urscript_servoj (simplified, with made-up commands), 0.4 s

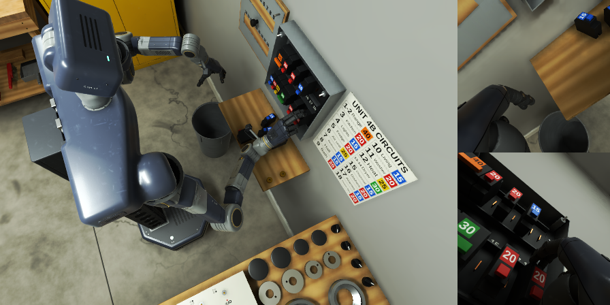R joints 35 37 -91 67 -106 -69 137, 636 -122 1128, 100 -3 1, -1 -1 100, 68, tips 14 7 124, 24 90 126, 6 90 125, -10 43 56, -22 42 51. L joints 73 59 -89 113 48 -81 34, 431 259 1027, -21 0 -98, -98 3 21, 96, tips 15 12 123, 23 -104 125, 6 -106 125, -10 -40 66, -22 -39 59. Torso joints 716. Base. Camera 141 -443 1989, 20 34 -92, 90 -44 3
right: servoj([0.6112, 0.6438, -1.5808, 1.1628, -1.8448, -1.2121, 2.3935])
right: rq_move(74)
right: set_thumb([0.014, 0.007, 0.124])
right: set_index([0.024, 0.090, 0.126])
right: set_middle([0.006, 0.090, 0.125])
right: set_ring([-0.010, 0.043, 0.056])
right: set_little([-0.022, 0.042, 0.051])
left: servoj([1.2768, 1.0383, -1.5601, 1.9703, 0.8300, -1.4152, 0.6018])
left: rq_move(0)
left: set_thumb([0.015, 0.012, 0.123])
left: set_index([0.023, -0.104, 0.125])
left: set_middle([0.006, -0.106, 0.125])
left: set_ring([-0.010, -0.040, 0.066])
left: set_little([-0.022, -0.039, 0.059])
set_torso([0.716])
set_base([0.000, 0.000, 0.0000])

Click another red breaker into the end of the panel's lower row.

right: servoj([0.6634, 0.6124, -1.6116, 1.2107, -1.8703, -1.2059, 2.3735])
right: rq_move(53)
right: set_thumb([0.014, 0.002, 0.123])
right: set_index([0.024, 0.094, 0.126])
right: set_middle([0.006, 0.095, 0.125])
left: servoj([1.2755, 1.0374, -1.5611, 1.9675, 0.8288, -1.4136, 0.6014])
left: set_index([0.023, -0.106, 0.125])
left: set_middle([0.006, -0.107, 0.125])
left: set_little([-0.021, -0.039, 0.059])
set_base([0.000, 0.000, 0.0001])
